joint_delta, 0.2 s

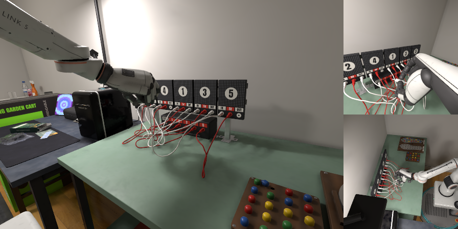R joints -22 -18 132 -81 43 118, 591 77 966, 54 22 -81, 62 -76 21, 0, tips 25 53 154, 26 79 156, 9 64 89, -14 61 79, -31 60 72. Torso joints 328. Base. Camera 131 -386 1097, 77 58 -28, 59 -81 -6

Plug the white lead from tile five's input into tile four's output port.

R458587403535667482500t501508496i501492496m500500500r500500500l501499501 B500500500
